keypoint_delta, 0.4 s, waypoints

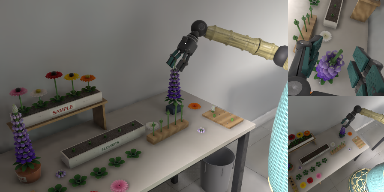R 151 589 1529, -56 71 -44, -61 0 79, 59. Camera 863, -1 45 89, 100 2 0

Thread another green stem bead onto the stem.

R549490509479501527520500475
